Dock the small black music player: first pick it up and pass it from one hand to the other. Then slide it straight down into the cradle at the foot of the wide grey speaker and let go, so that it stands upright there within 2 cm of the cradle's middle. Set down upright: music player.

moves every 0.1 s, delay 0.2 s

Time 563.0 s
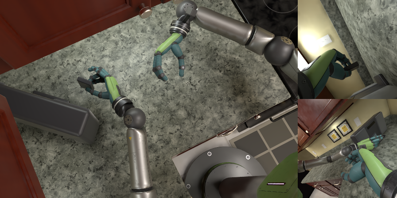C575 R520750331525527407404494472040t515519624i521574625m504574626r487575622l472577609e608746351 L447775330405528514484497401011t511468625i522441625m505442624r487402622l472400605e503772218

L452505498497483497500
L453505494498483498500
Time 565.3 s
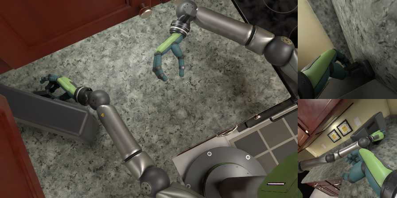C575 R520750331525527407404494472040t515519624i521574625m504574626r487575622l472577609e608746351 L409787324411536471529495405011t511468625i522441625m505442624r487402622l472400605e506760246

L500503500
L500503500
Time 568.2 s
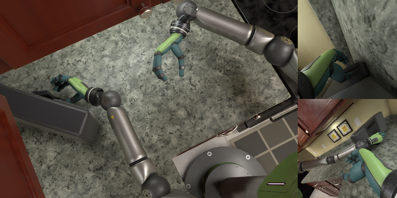C575 R520750331525527407404494472040t515519624i521574625m504574626r487575622l472577609e608746351 L421787324411536471529495404036t509476624i521425625m504424625r487402622l472400605e507768239

L536486508
L528489507
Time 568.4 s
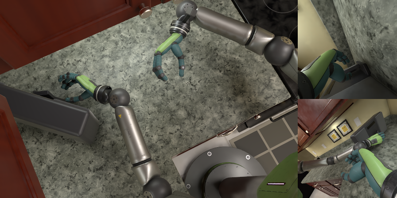C575 R520750331525527407404494472040t515519624i521574625m504574626r487575622l472577609e608746351 L429784325411536471529495404036t509476624i521425625m504424625r487402622l472400605e508770238

L518493504
L508497502
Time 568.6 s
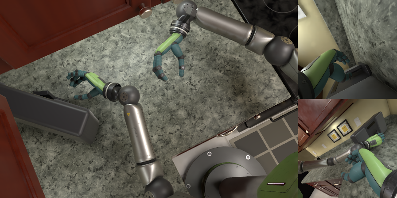C575 R520750331525527407404494472040t515519624i521574625m504574626r487575622l472577609e608746351 L435782326411536471529495404036t509476624i521425625m504424625r487402622l472400605e510772238

hold
hold
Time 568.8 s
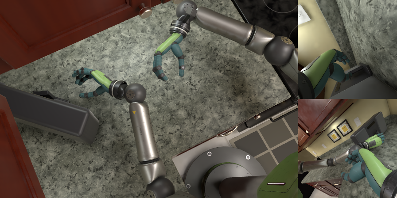C575 R520750331525527407404494472040t515519624i521574625m504574626r487575622l472577609e608746351 L441779328411536471529495405036t509476624i521425625m504424625r487402622l472400605e511773238

hold
hold
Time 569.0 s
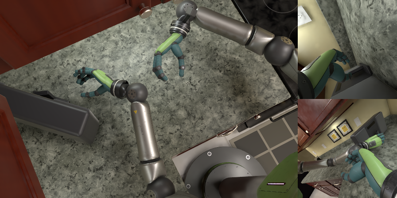C575 R520750331525527407404494472040t515519624i521574625m504574626r487575622l472577609e608746351 L442779328411536471529495405036t509476624i521425625m504424625r487402622l472400605e511773239

L500500500
hold
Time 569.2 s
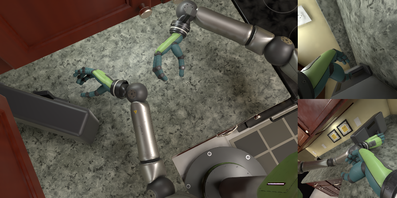C575 R520750331525527407404494472040t515519624i521574625m504574626r487575622l472577609e608746351 L442779328411536471529494405036t509476624i521425625m504424625r487402622l472400605e511773239

hold
hold
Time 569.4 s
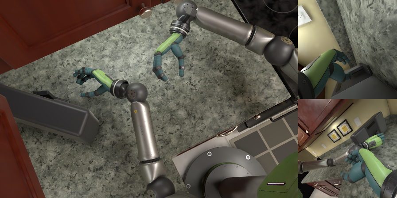C575 R520750331525527407404494472040t515519624i521574625m504574626r487575622l472577609e608746351 L442779328411536471529494405036t509476624i521425625m504424625r487402622l472400605e511773239

hold
hold
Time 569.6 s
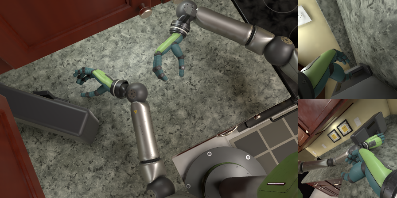C575 R520750331525527407404494472040t515519624i521574625m504574626r487575622l472577609e608746351 L442779328411536471529494405036t509476624i521425625m504424625r487402622l472400605e511773239

done
